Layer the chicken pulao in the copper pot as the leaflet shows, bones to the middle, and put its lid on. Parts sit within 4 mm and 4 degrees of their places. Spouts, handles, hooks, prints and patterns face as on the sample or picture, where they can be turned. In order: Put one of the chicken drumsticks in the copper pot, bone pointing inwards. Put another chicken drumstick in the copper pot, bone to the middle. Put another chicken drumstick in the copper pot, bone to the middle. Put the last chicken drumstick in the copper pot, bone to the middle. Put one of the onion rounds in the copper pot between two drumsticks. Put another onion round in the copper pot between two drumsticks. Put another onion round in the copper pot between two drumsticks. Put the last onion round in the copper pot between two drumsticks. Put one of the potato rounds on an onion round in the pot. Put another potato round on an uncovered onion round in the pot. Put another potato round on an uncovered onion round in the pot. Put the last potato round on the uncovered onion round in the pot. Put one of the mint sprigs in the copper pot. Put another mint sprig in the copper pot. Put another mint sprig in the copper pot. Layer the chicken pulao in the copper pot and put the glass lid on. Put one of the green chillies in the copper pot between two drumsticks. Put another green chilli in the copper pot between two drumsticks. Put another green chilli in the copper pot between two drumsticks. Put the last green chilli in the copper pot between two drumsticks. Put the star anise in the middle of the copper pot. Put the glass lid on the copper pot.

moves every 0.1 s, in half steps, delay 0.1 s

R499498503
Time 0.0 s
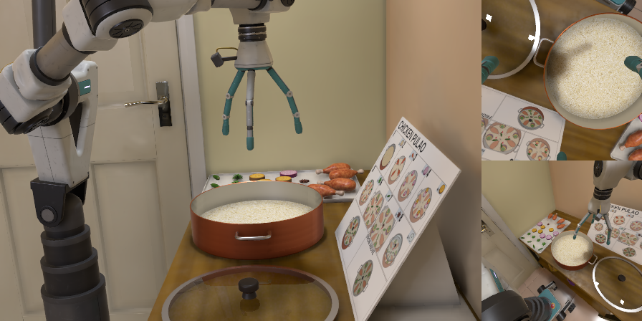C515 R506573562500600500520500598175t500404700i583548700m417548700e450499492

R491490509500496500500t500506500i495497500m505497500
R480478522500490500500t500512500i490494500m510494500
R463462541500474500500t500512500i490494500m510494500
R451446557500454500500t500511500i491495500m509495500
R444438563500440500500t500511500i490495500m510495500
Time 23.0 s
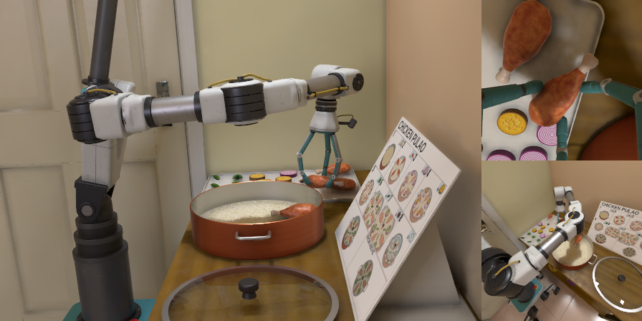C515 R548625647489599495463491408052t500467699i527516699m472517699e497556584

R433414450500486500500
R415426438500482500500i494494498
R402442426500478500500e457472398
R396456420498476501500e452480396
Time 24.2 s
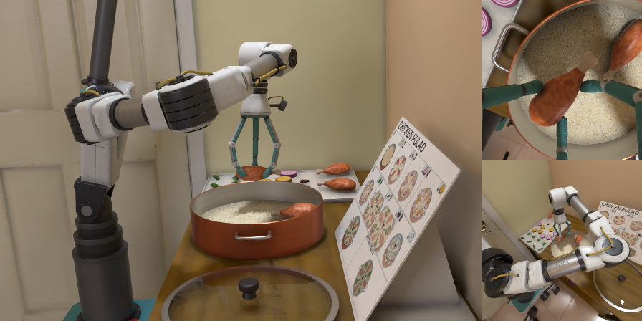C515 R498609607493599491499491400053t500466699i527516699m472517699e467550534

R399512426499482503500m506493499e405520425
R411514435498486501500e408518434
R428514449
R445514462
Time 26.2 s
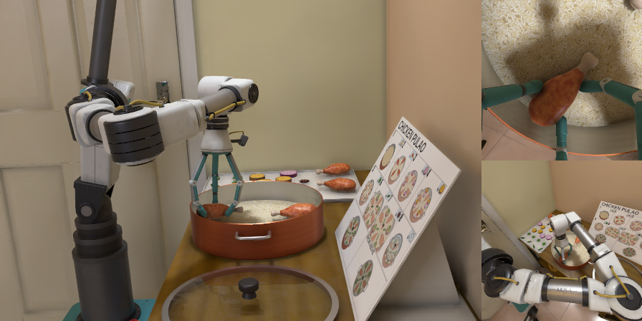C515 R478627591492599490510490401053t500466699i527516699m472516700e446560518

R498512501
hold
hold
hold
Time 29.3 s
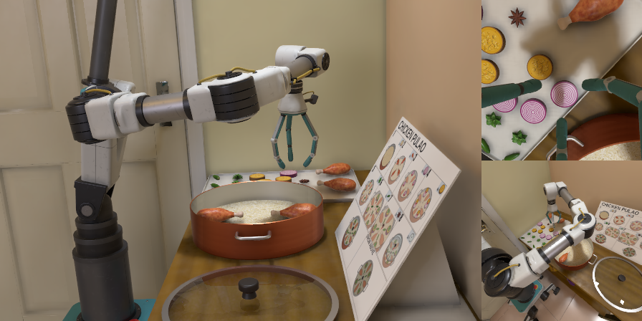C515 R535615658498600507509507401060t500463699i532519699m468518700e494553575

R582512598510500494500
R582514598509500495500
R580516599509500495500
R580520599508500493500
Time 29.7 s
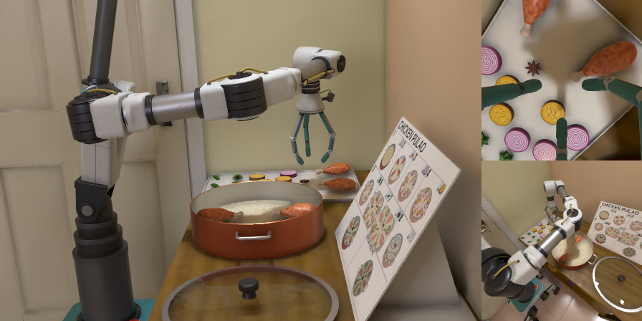C515 R550618675500599512510512401060t500463699i532519699m468518700e499556593

R580522598508500493500
R573524590
R563524580504500495500
R549524564
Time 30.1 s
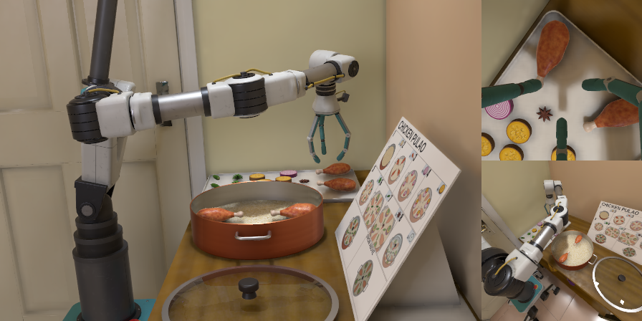C515 R563622691501599516510516402060t500463699i532519699m468518700e499558616

R535522547
R521518530
R509512516
R503506505
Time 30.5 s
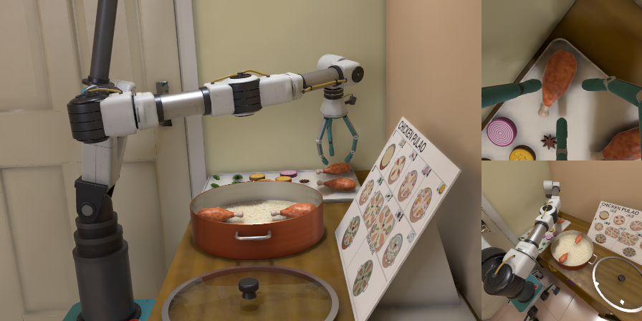C515 R568626698502599516510516402060t500463699i532519699m468518700e497560629

R499502503
hold
hold
hold
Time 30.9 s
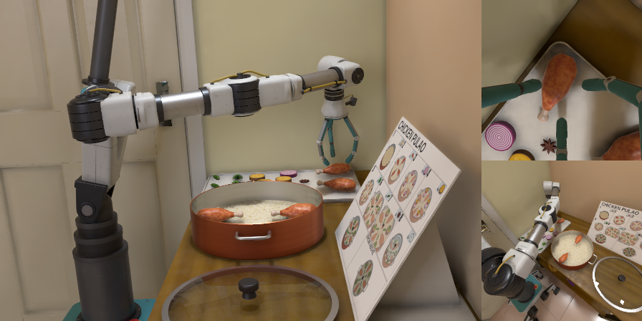C515 R569626698503599516510516402060t500463699i532519699m468518700e496560630

hold
hold
R495498498
R494498497
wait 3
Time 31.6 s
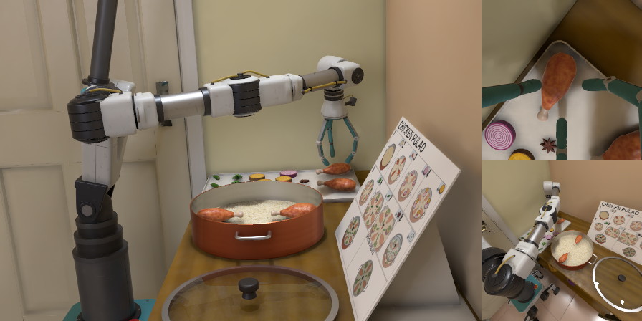C515 R568626697503599516510516402060t500463699i532519699m468518700e497560628

hold
R495506503t500494500i505503500m495503500
R496514505t500492500i507504500m493504500
R497524506500498500500
R498530508
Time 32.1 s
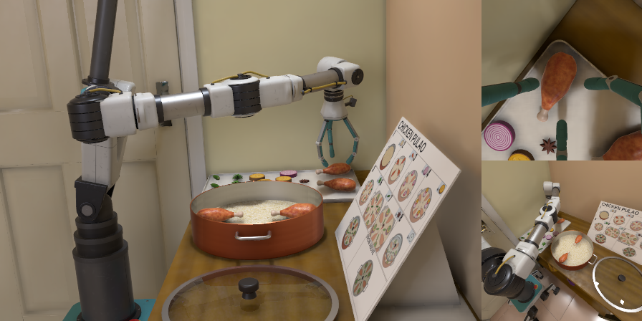C515 R568628698503599516510516402073t500457699i537522699m463521700e497562629

R499534507
R498534505
R497526504
R496518505
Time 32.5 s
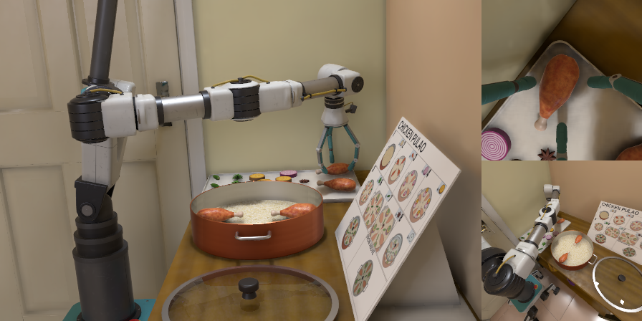C515 R569634699503599517511516402076t500456699i538522699m462522700e496565631

hold
hold
hold
hold
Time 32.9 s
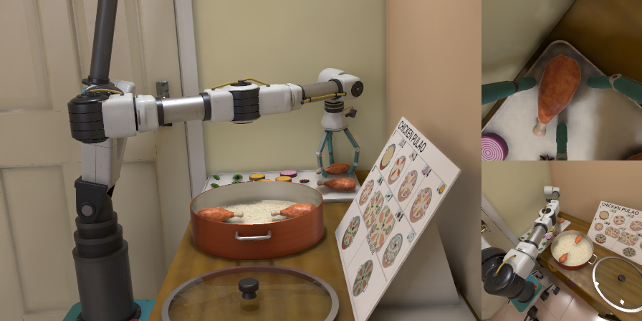C515 R569636699503599516511516402076t500456699i538522699m462522700e496565631

Rt500505500i496497500m505497500
hold
Rt500505500i496497500
Rt500505500i496498500m505497500
Rt500505500i496498500m505497500
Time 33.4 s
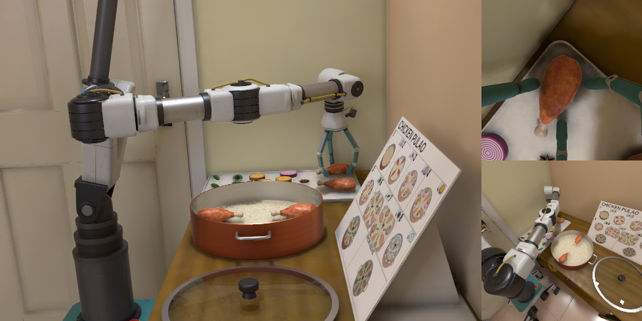C515 R569636699503599517511516402064t500462700i534519699m467519700e496565631

Rt500505500i496498500m505497500
Rt500505500i496498500m505497500
Rt500501500i496498500m501499500
Rt500502500i497498500m503498499
Rt500507498i493495498m509495497
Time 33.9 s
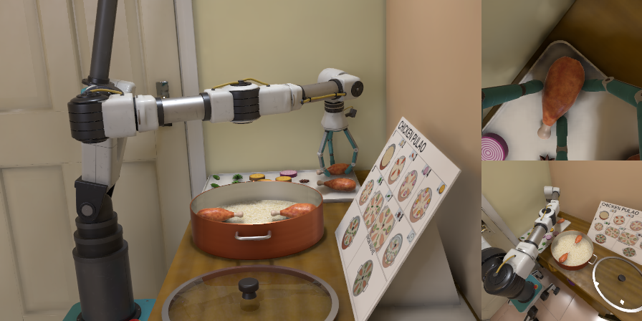C515 R569636699503599517511516402056t500465700i530517700m471517700e496565631

R496492500t500508498i492495498m510494497
R496482500t500509498i492495498
R492466493
R483452482500498500500t500507499i492494498m508493498
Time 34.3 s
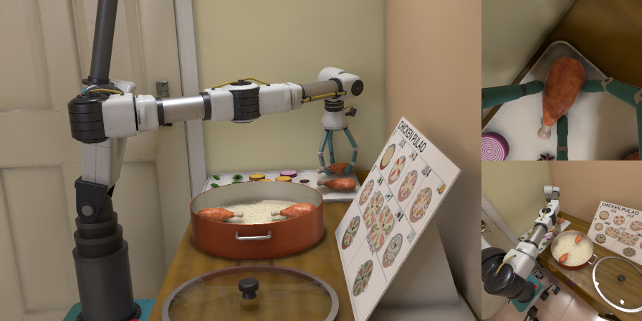C515 R568633699503599517511516402052t500467699i529517699m473516699e496564631

R470446462500494500500
R453448439500488500500
R440454421500478500500
R431458408498466501500
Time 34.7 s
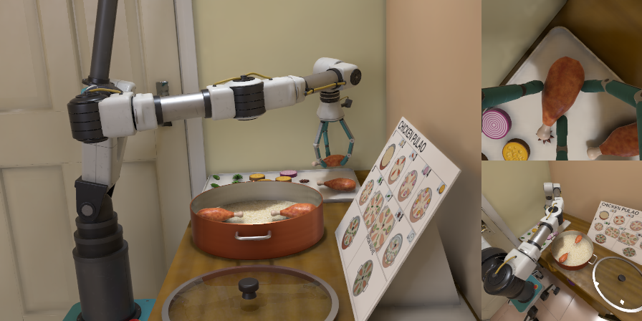C515 R562625690502599517517516403052t500467699i528517699m473516699e499560612

R425462402497456502500
R423464399497450502500
R422466397497446502500
R422470397497446502500e479490388
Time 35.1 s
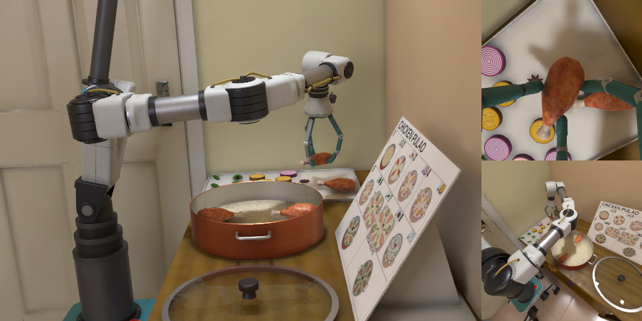C515 R549619673498599515543514411052t500467699i528517699m473516699e498558590

R423472399497446502500e475490393
R423474399499446503500i493493499m507494499
R423476399499446503500
R422476397499446503500
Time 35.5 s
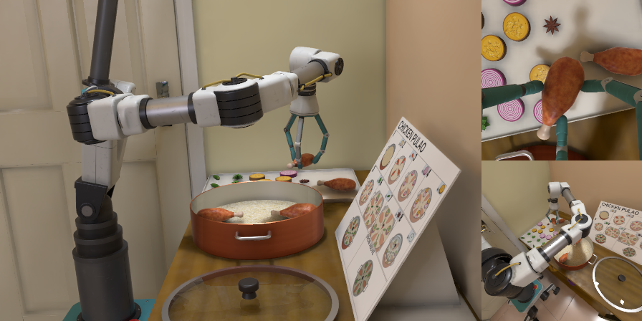C515 R536615654494599513569514429052t500466699i529516700m473516700e493556570

R422478397499446503500
R422480397500446504500
R422484397500446504500
R422486397502450503500
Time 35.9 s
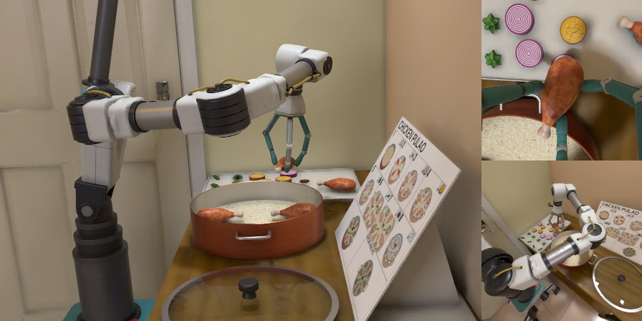C515 R522612636489599510588514455052t500466699i529516700m473516700e485557554

R425492402502456503500e440510417
R432496410502468503500i493494498m506493498e439510424
R442504425500478504500e443508435
R455508443499488503500
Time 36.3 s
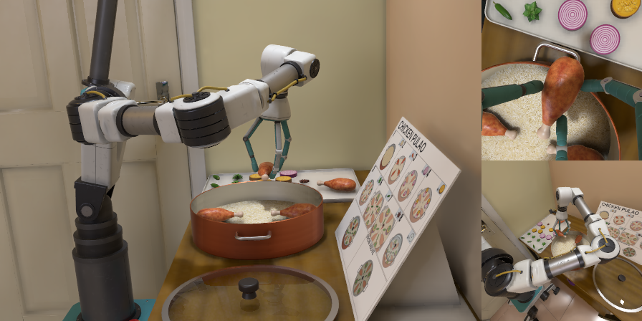C515 R510611619486599509596516476052t500466699i529516700m473515700e474559539

R468512463
R480512481
R492508493
hold
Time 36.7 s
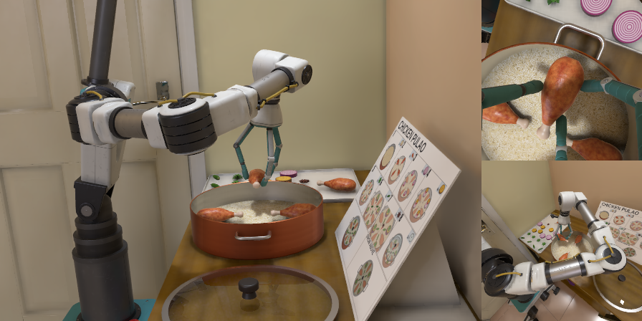C515 R506614614485599508596517478052t500466699i528516700m473515700e470560535

R498500501
R498498501
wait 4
R500496504i494493498
hold
hold
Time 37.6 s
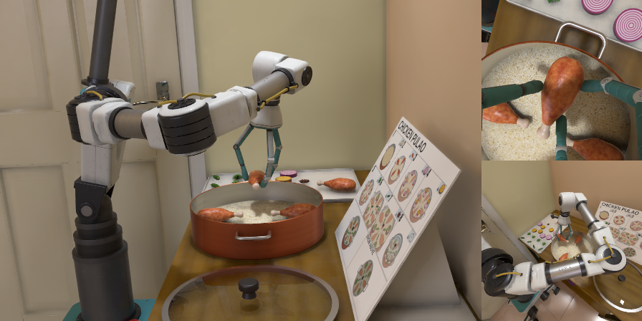C515 R506614614485598508596517478052t500466699i529516699m473515700e470560535

hold
hold
R498512501
R498528501
R498550501
